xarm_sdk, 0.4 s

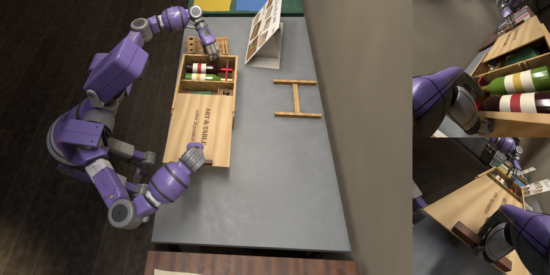R 471 -158 113, 0 1 -100, -9 100 1, 13, tips 15 35 124, 21 63 125, 4 62 125, -12 61 121. L 479 481 109, 17 -25 -95, -54 79 -30, 53, tips 15 -13 124, 21 -81 126, 4 -81 125, -13 -81 121. Base. Camera 627 -769 1202, -9 56 -83, 99 9 -4
right.set_servo_cartesian([471.0, -158.0, 112.9, 179.6, -0.2, -174.9])
right.set_gripper_position(111)
right.move_thumb(15.2, 34.9, 124.0)
right.move_index(21.0, 63.2, 125.0)
right.move_middle(3.7, 61.8, 125.0)
right.move_ring(-12.4, 60.8, 121.1)
left.set_servo_cartesian([479.3, 481.5, 108.9, -162.4, -0.2, -145.7])
left.set_gripper_position(470)
left.move_thumb(14.6, -12.8, 124.4)
left.move_index(21.1, -80.6, 125.8)
left.move_middle(3.8, -81.0, 125.2)
left.move_ring(-12.9, -81.4, 121.3)
base.move(0.0, 0.0, 0.0)

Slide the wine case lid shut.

right.set_servo_cartesian([471.6, -113.7, 113.5, 179.5, -0.1, -175.0])
right.set_gripper_position(0)
right.move_thumb(15.8, 56.1, 115.5)
right.move_index(20.5, 52.4, 121.3)
right.move_middle(4.5, 54.0, 121.4)
right.move_ring(-12.2, 58.3, 120.3)
left.set_servo_cartesian([479.3, 481.5, 108.8, -162.4, -0.1, -145.7])
left.set_gripper_position(473)
left.move_thumb(14.7, -12.5, 124.4)
left.move_index(21.1, -80.8, 125.8)
left.move_middle(3.9, -81.1, 125.2)
left.move_ring(-12.9, -81.6, 121.3)
base.move(-0.1, -0.2, 0.0)
